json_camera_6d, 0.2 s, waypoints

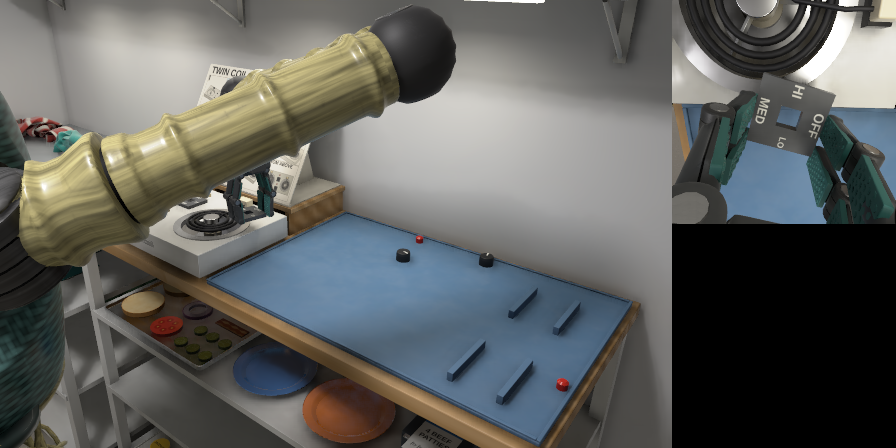R -177 -30 1212, 1 91 40, 81 -24 53, 56. Base. Camera 1444, 0 -91 -41
{"arm": {"position": [-0.177, -0.030, 1.212], "rotation": [-0.580, -0.325, 0.747, 0.814, -0.241, 0.528], "gripper": 0.056}, "base": [0.000, 0.000, 0.000]}

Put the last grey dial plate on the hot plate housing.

{"arm": {"position": [-0.229, -0.041, 1.223], "rotation": [-0.629, -0.322, 0.708, 0.777, -0.259, 0.573], "gripper": 0.046}, "base": [0.000, 0.000, 0.000]}
